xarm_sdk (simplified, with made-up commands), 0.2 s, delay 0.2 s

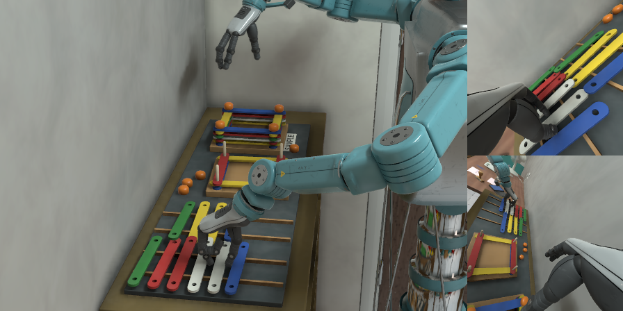R 524 -211 282, 1 0 -100, 64 77 0, 96, tips 15 -12 123, 21 106 124, 4 106 125. L 503 368 37, 0 0 -100, -100 1 0, 11, tips 15 -28 125, 15 -65 125, 6 -44 75. Base. Camera 317 1619 834, 11 -91 -41, -99 -12 -1
right.set_servo_cartesian([523.7, -210.6, 281.8, 179.8, 0.2, 140.0])
right.set_gripper_position(850)
right.move_thumb(15.0, -12.0, 123.1)
right.move_index(21.2, 105.6, 124.3)
right.move_middle(4.1, 106.3, 125.3)
left.set_servo_cartesian([503.5, 368.4, 37.0, -180.0, 0.2, -90.7])
left.set_gripper_position(101)
left.move_thumb(15.1, -28.1, 124.9)
left.move_index(15.5, -65.3, 125.4)
left.move_middle(5.9, -43.8, 74.6)
base.move(0.0, 0.0, 0.0)

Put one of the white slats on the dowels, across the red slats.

right.set_servo_cartesian([523.9, -210.8, 281.8, 179.8, 0.2, 140.0])
left.set_servo_cartesian([493.5, 367.8, 36.9, -180.0, 0.2, -90.7])
left.set_gripper_position(137)
left.move_thumb(15.1, -25.1, 123.9)
left.move_index(15.5, -68.1, 125.3)
left.move_middle(5.8, -43.7, 74.9)
base.move(0.0, -0.1, 0.0)
